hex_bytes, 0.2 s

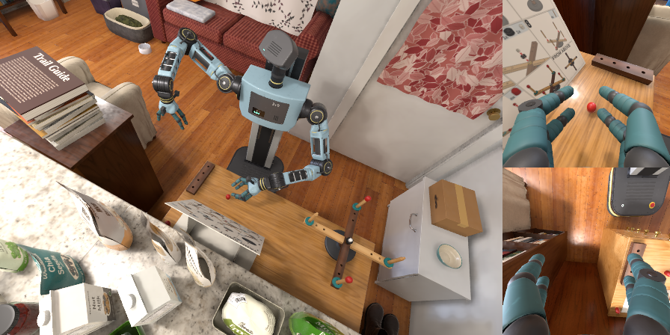R -292 900 814, 0 100 0, 94 0 -35, 112, tips 19 -66 131, 19 66 131, -19 66 131, -19 -66 131. L 47 1032 505, -83 56 -2, -2 0 100, 34, tips 19 25 131, 19 -25 131, -19 -25 131, -19 25 131. Base. Camera 1831, 10 84 53, 99 -12 0

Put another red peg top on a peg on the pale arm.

8008008008008008000008008008008008008008008008008008008007BE850910800800800B14800800800800800800800800800800800800800800800
